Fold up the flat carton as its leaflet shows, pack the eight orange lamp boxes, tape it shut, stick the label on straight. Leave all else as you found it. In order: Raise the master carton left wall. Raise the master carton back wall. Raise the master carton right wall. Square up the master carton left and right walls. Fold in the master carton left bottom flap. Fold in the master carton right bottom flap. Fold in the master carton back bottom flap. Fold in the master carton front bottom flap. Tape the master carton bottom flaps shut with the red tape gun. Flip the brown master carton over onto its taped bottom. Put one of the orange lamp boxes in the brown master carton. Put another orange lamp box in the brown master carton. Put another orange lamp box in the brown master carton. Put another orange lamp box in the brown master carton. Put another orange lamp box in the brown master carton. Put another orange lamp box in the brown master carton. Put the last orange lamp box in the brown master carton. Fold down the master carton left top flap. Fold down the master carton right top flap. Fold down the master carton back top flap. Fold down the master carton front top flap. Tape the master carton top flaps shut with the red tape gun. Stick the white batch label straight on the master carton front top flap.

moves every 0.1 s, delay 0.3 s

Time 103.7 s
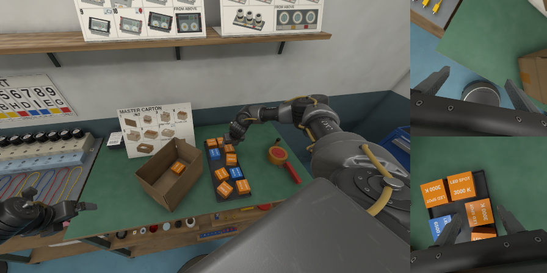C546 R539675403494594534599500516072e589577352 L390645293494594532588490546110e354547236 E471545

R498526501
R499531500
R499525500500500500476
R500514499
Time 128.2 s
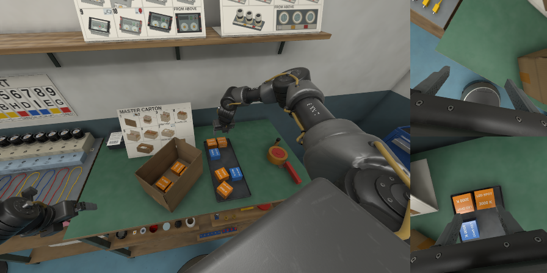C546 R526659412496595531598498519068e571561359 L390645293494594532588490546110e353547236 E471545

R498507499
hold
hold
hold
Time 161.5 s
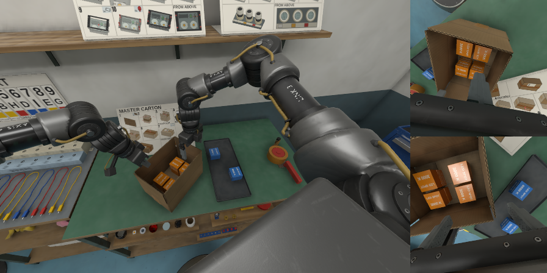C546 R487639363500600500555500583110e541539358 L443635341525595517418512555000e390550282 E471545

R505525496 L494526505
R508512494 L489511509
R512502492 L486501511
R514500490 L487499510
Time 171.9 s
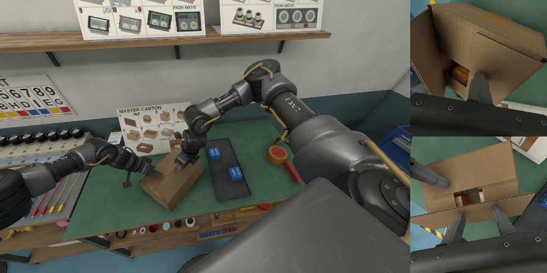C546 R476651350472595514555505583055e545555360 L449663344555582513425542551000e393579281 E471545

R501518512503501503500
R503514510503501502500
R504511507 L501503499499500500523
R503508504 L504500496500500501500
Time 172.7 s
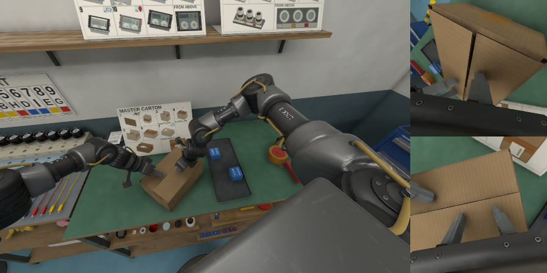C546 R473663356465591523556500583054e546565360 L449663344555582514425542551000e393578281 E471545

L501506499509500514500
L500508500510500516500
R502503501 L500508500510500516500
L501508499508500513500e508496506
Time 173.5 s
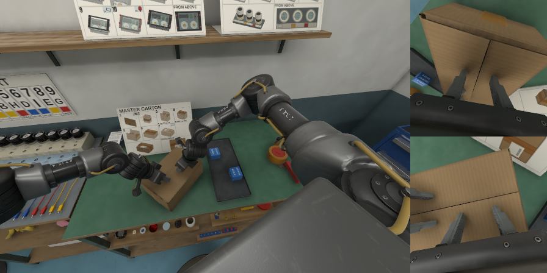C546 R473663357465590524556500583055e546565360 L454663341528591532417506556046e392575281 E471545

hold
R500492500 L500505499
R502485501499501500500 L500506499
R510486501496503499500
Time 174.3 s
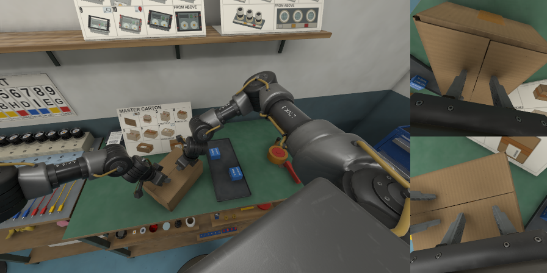C546 R475660357466591523558502582055e548562360 L454664341524590535418500557046e393575282 E471545

R570490507489508496503e562485492
R570493508490509496500e560488488
R570496508490509496500e558493484
R570499508490508495500e556494481
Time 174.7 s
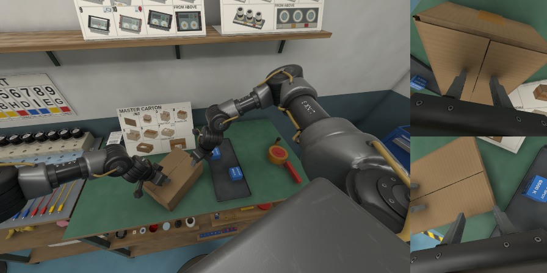C546 R492655358471595514565509575055e568557360 L454664341524591535418500557046e393575282 E471545

R571501509490508495500
R571501509490509494500e548505477
R571500509491509494500e543505476
R571501507491509494500e536501477
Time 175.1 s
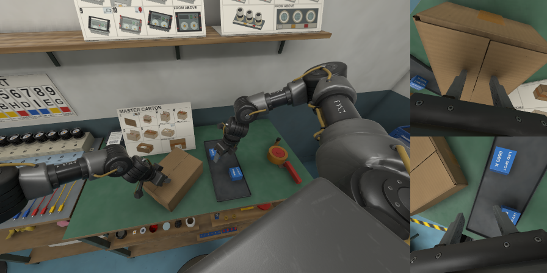C546 R520653361477597504575515565058e592554354 L454664341524591535418500557046e393575282 E471545

R571501508491508494500
R570501508491508493500
R570501509492509493503
R569506509492509492500
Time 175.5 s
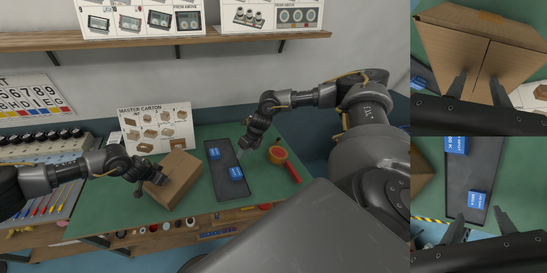C546 R553653365485598492584517551058e610554344 L454664341524591535418500557046e393575282 E471545

R570512508492509492500
R568520508492508492500
R565526508493508492500
R562532508493508491500
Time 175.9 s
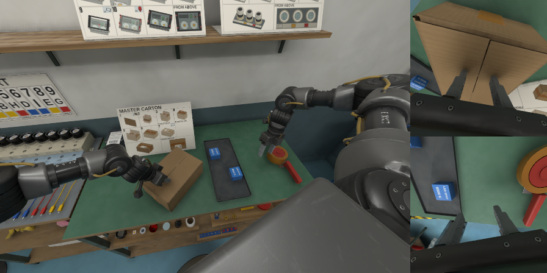C546 R581653368491598481591515538061e618555337 L454664341524591535418500557046e393575282 E471545

R557534507493508491500e471531519
R545529505493508490500e465535521
R530520503494507491500e466534517
R514510503497504494500
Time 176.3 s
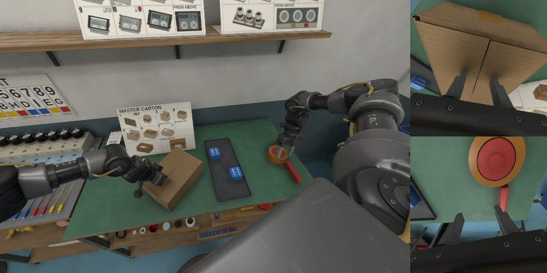C546 R605661370497596472596510527061e614560340 L454664341524591535418500557046e393574282 E471545

R504504501499502497500
R500501501
hold
hold
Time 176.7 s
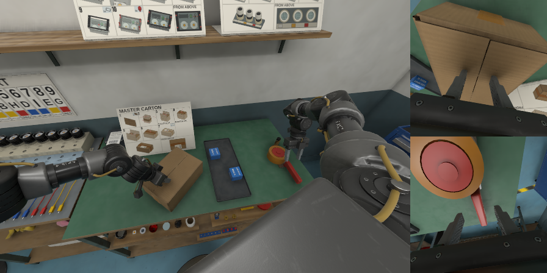C546 R621671371504593463599502516061e602572347 L454664341524591535418500557046e393574282 E471545

hold
R500503499500500500493 L500506499
R500515495
R500528491500500499489
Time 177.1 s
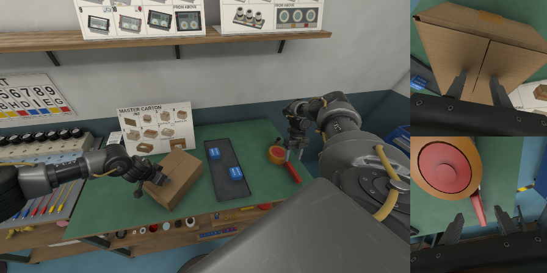C546 R621671372505593463599500515061e601573347 L454664341524591535418500557046e393574282 E471545

R500535490
R500533490500500500500
R501527492e495523495
R501520493
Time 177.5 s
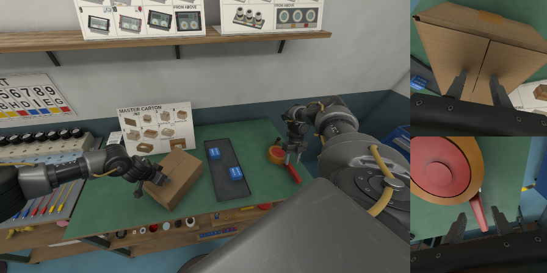C546 R621679369506593463599499515050e601576347 L454664341524591535418500557046e393575282 E471545

R501511496
R500504499
hold
R499500501500500500460
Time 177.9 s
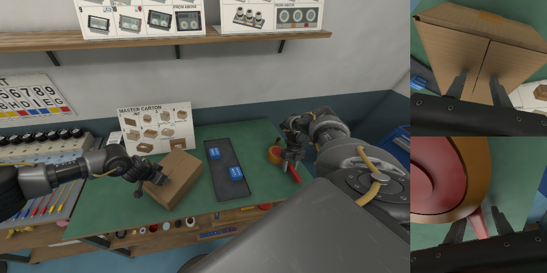C546 R622689366506593463599500515050e599585345 L454664341524591535418500557046e393574282 E471545

R500500501500500500460
R500500500500500500460
R500500500500500500460
R499500501500500500473
R500500501
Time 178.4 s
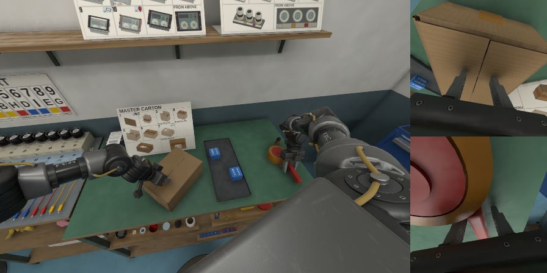C546 R622689366506593463599500515042e599586345 L454664341524591535418500557046e393574282 E471545

R500498501
R500488501
R499479501
R499481501
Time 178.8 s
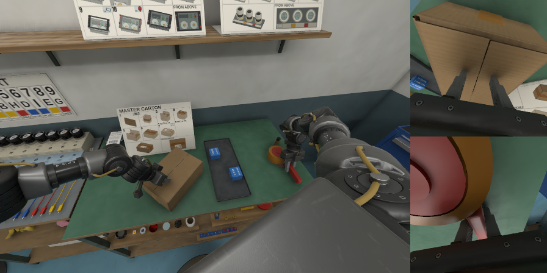C546 R622689366506593463599500515022e599586345 L454664341524591535418500557046e393574282 E471545

R500490500
R500497501
hold
hold
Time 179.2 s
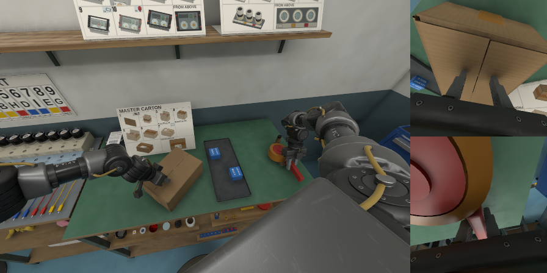C546 R622683365506592462599499515022e602580344 L454664341524591535418500557046e393574282 E471545

R500499501
hold
R500499502502500501500
hold
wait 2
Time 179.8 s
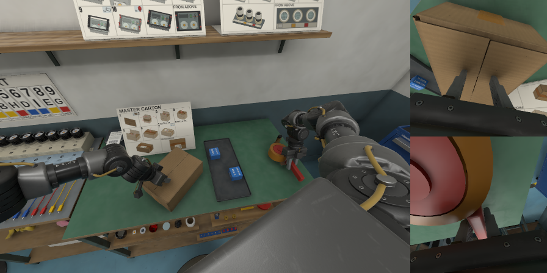C546 R622683365506592462599499515022e603580344 L454664341524591535418500557046e393574282 E471545

R495496501
R490492500
R482486499
R477481498
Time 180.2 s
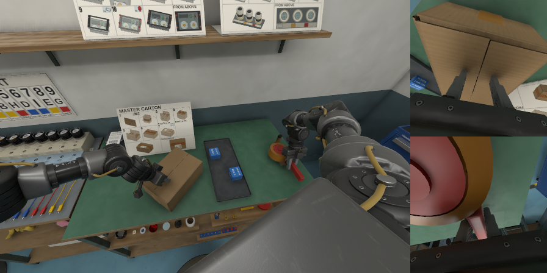C546 R622683365506593463599500515022e603579344 L454664341524591535418500557046e393574282 E471545

R472478499
R472478498
R471478498
R471478497
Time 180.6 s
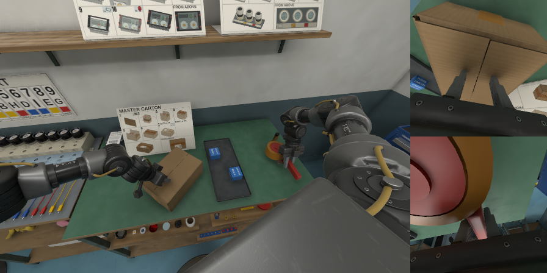C546 R614677365506593463599499515022e607574343 L454664341524591535418500557046e393574282 E471545

R471478498
R471478498501501501500e501485503
R470478498502503502500e503484502
R469478498503507504500e509486497
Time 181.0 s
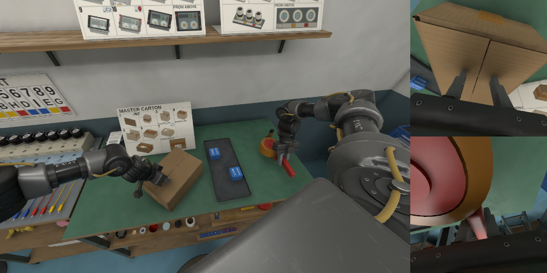C546 R604670364506593463599499515022e610568342 L454664341524591535418500557046e393574282 E471545

R469479498506515510500
R467478499508523515500
R466478499508527518500
R465477500506528519500
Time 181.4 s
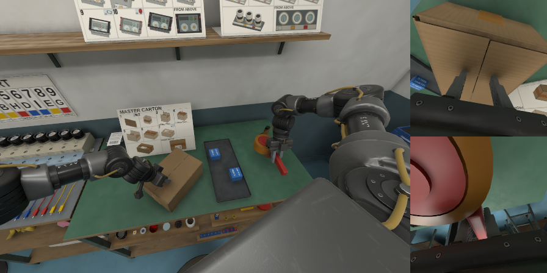C546 R591662363501594465600502508022e612564342 L454665341524591535418500557046e393575282 E471545

R465476501505528520500
R466475502503528521500
R466474501502527522500e527498465
R467474501501526523500e523500467
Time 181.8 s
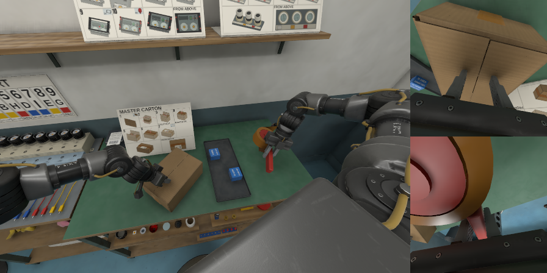C546 R579654362472593478595522477022e625560330 L454665341524591535418500557046e393575282 E471545

R466473501499526524500
R467473502498525525500
R467474503497523526500
R467475504496522526500
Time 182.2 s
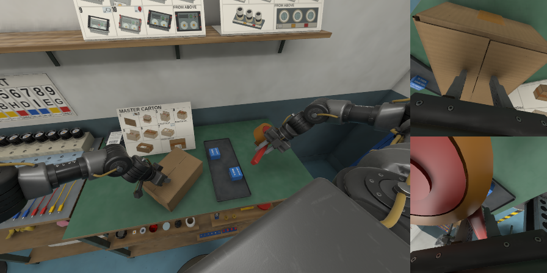C546 R565644362442581495570547446022e635558317 L454664341524591535418500557046e393575282 E471545

R466477506495520527500
R465479507494519528500
R465482509493517529500
R466485511492516529500
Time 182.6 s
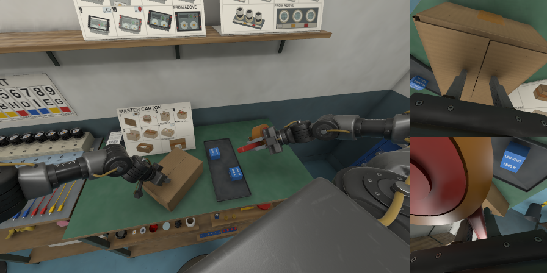C546 R550632363417553517524561424022e640558309 L454664341524591535418500557046e393575282 E471545

R466488512492514530500e472527537
R466490513492512531500
R468494514492510531500
R468495516493509532500
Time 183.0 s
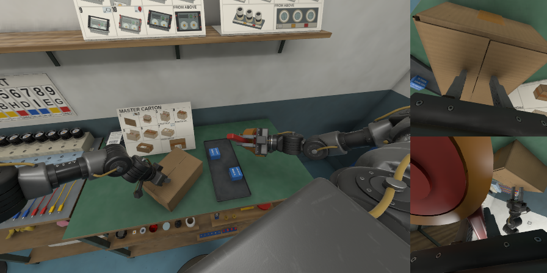C546 R535626367408520533482553417022e635562317 L454664341524591535418500557046e393575282 E471545

R469497515493507532500
R469498514493505531500e456564508
R469500514495503524500e465555498
R469502514498502514500e473542494
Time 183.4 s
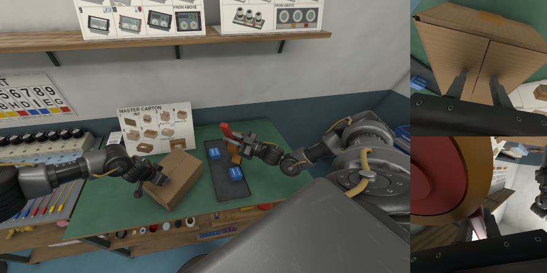C546 R524623372410489543456532416022e620580331 L454664341524591535418500557046e393575282 E471545

R469502514500501506500e479527496
R468504513500501502500e480519500
R467504513
R467504514
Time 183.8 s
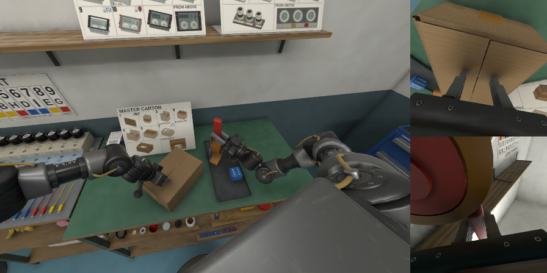C546 R510623378421463548445508417022e605602333 L454664341524591535418500557046e393575282 E471545

R467504514
R467504514
R468504513
R469503513
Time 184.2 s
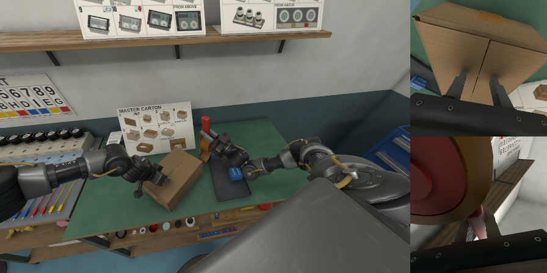C546 R496624383422462549445507417022e595609334 L454664341524591535418500557046e393574282 E471545

R476502510
R483501507
R492501503
hold
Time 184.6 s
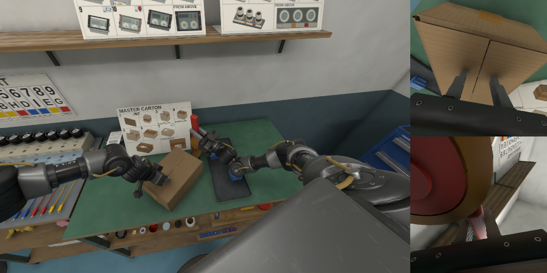C546 R485626388422462549445507417022e584613336 L454664341524591535418500557046e393574282 E471545

hold
hold
R501498502500500499500
R501496502
R497496496500501499500
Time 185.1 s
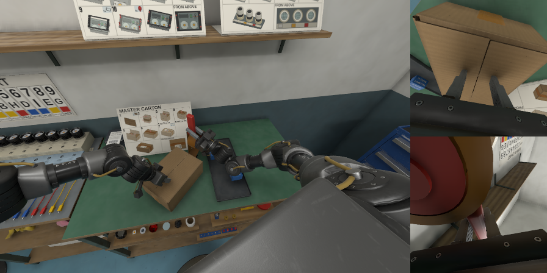C546 R481626390422462549445507417022e580614336 L454664341524591535418500557046e393574282 E471545

R492498488
R489499485e496500501
R490497487
R493491492
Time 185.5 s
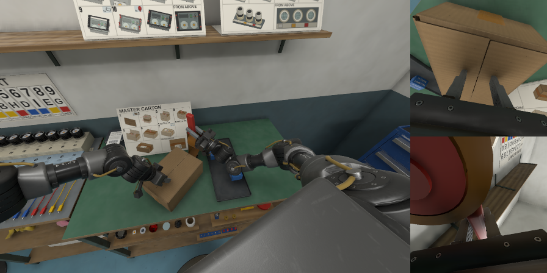C546 R480626389421463550444508417022e581613337 L454664341524591535418500557046e393574282 E471545

R496486495
R498481498
R497480498
R498479499496499503500
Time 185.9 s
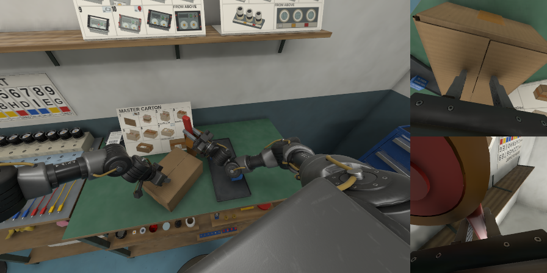C546 R478624385421464549444511418022e580613337 L454664341524591535418500557046e393574282 E471545

R498480498
R497483498497499502500
R497488497499500501500
R496491495500500500500
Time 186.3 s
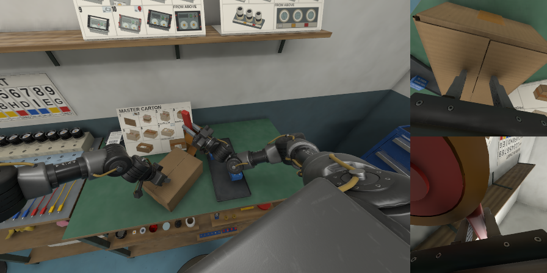C546 R477616385421464549444511418022e583609339 L454664341524591535418500557046e393574282 E471545

R494492492501499499500
R492493490503499498500e497496504
R490494487505500497500e495497503
R487496482505500497500e493500502
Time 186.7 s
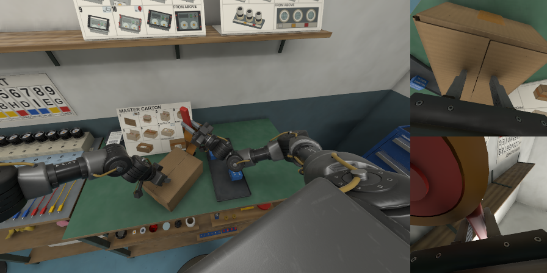C546 R477612383420464549444512418022e584606340 L454664341524591535418500557046e393574282 E471545

R484499478504499497500 L499504500499500500494
R484501478503499498500 L495498505498500498500
R486502481503500498500 L490491513496500496474
R488502482503500498500 L485491525492500491500
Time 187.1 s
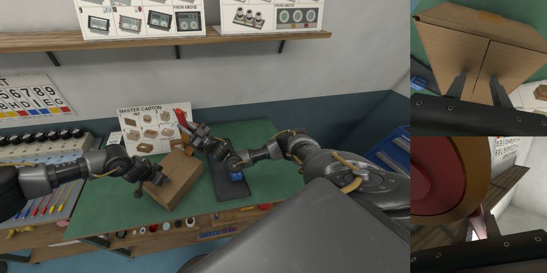C546 R472609377419464546445521419022e583605342 L454664341524591535418500557046e393575282 E471545

R488502482503500498500 L485496532488500487474
R489503483502500498500 L486500532486500486500
R489503484502500498500 L488501529487500486500e541500520
R489503482503500498500 L490503522491500490500
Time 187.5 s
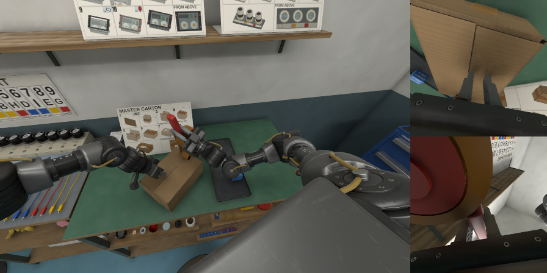C546 R467609370418464544446525420022e580608341 L451662346530591529418508557020e394573282 E471545

R486503479503499497500e488506499 L493506513496500495500
R482504473504499497500e484508498 L498508504
R477505467505500496500e479511496 L499506501
R473506460506500495500e475516492
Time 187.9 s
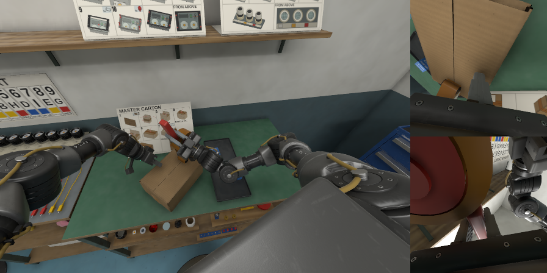C546 R462610362417465542447532422022e576610340 L445662358547587513422534553000e408574289 E471545

R469508455507500495500e471519490 L499503500
R467509452508499494500e467520487
R465510450508499494500e464521484
R465511449507499494500e463521481
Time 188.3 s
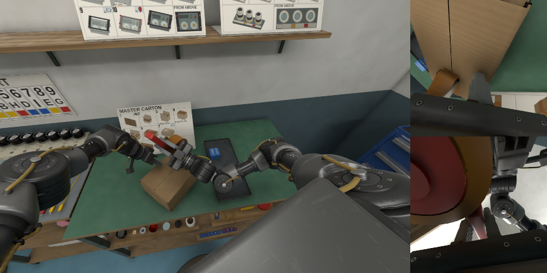C546 R454611351415466540449541424022e569614339 L445664359548587513423535553000e412576291 E471545

R466512450507500494500e462521478
R467513451507500494500e463520475
R468513454506500495500e465518474
R470513456506499495500e467516474
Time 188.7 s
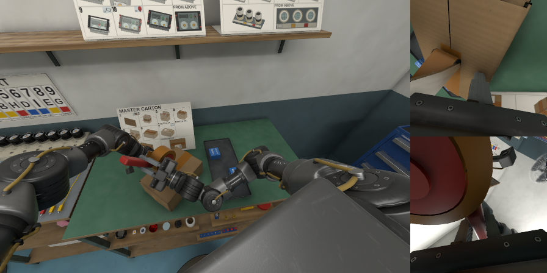C546 R439614328411470534454557432022e555622334 L445664359548587513423535553000e412576291 E471545

R473512460505499496500e470514475
R477511467503500497500e475512476
R481509473502500498500e479509479
R487507482500500499500
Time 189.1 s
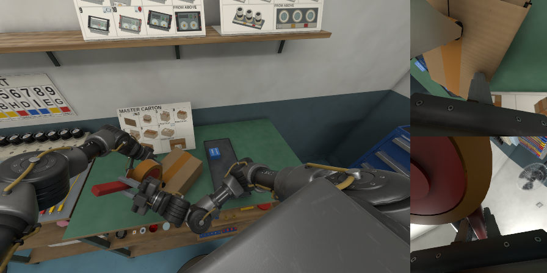C546 R426619309409473530460570441022e540628325 L445664359548587513423535553000e412576291 E471545

R494505491
R499503498497500501500
hold
hold
